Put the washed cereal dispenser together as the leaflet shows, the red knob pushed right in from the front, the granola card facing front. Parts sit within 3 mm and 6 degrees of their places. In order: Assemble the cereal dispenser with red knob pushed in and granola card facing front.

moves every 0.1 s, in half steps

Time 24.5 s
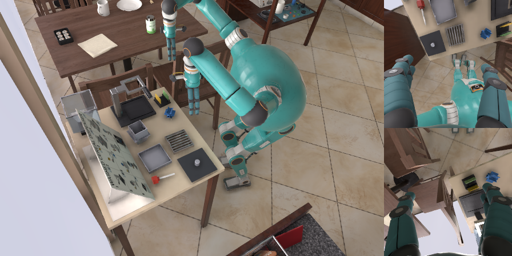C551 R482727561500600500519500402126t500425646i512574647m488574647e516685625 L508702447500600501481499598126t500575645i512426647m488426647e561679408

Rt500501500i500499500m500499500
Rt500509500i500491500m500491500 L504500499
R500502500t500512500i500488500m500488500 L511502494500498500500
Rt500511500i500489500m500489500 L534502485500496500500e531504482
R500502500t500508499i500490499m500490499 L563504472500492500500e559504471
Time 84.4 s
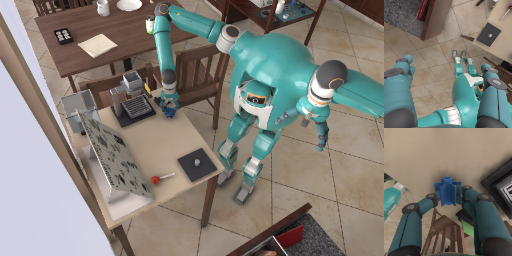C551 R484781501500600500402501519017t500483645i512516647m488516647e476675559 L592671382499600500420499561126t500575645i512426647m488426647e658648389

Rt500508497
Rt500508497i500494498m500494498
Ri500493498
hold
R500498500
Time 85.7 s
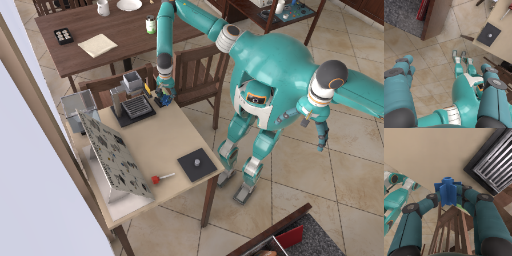C551 R478759506501600500406501535015t500484645i512516646m488516646e485669574 L592671382499600500420499561126t500575645i512426647m488426647e658648389

R461392535500534500500
R461392535501534499500
R461392532501534499500
R460398531501532499500
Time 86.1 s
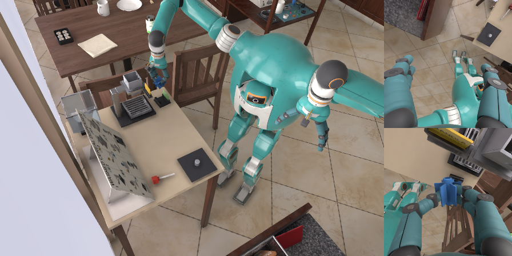C551 R470735514501600499418501557015t500484645i512516646m488516646e493668585 L592671382499600500420499561126t500575645i512426647m488426647e658648389

R448410522501532499500
R435424510500532500500
R418446490501532501500
R405464475503532500500
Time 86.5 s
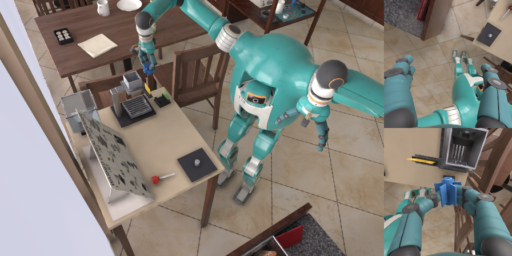C551 R457719516501600499434501575015t500484645i512516646m488516646e491667582 L592671382499600500420499561126t500575645i512426647m488426647e658648389

R406478471503528500500
R419488475501524501500e471484441
R447506483500516503500
R471520489500508503500
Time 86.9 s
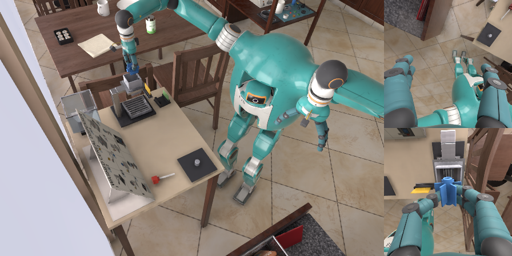C551 R440716511501600499448501585015t500484645i512516646m488516646e484664570 L592671382499600500420499561126t500575645i512426647m488426647e658648389

R490526499
R496514499
R500506500
hold
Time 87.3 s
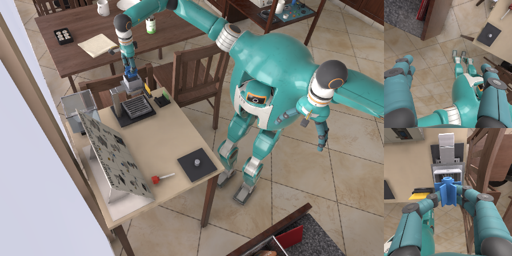C551 R439720510501600500449501586015t500484645i512516646m488516646e484665569 L592671382499600500420499561126t500575645i512426647m488426647e658648389

hold
hold
hold
R500502500
hold
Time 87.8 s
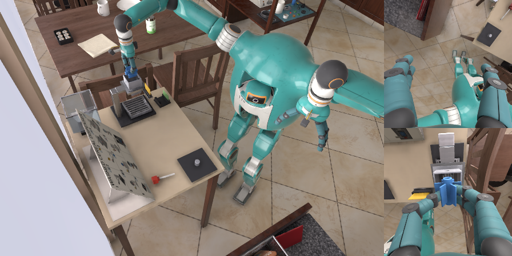C551 R439720510501600500449501586015t500484645i512516646m488516646e484665569 L592671382499600500420499561126t500575645i512426647m488426647e658648389

R500506500
R500510500500502503500
R501512499
R501510499501500501500
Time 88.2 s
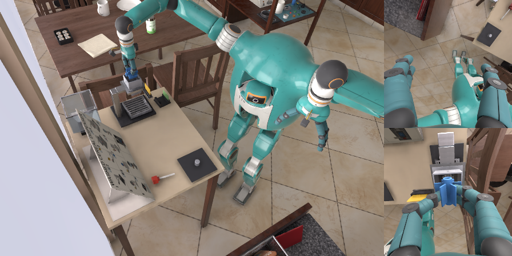C551 R439722510500600500449500586015t500484645i512516646m488516646e484665570 L592671382499600500420499561126t500575645i512426647m488426647e658648389

R500510500
R499512499
R500512500
R500510500
